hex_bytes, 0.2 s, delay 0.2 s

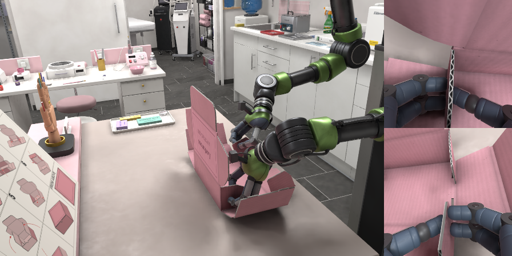R 116 477 941, -63 70 -35, -38 12 92, 0, tips 0 -8 128, 12 8 129, -12 8 130. L 73 507 700, -53 83 -16, -28 0 96, 0, tips 0 7 129, 12 -8 130, -12 -7 129. Base. Camera 527, -2 39 92, 100 5 0

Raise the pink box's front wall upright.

82080684378A74181EFFF800800800800800800800800800800800800800800800FFF800800800800800800800800800800800800
